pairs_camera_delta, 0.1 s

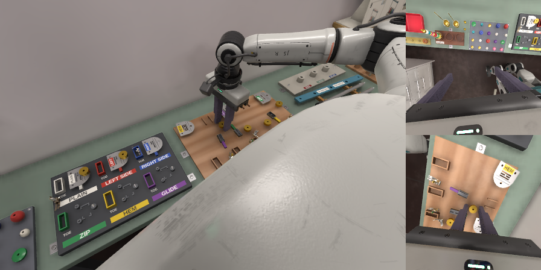R 65 -38 655, 0 61 79, -64 -61 47, 33. L -505 240 73, 0 61 79, 74 -53 41, 128. Base. Head -42 52. Camera 509, 0 -61 -79

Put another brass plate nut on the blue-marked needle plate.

R: position x=+0 y=+0 z=+0 rotation rx=+0.0 ry=-0.3 rz=-0.4 grip=-5 | base forward=+0 left=+0 turn_left=+0.0
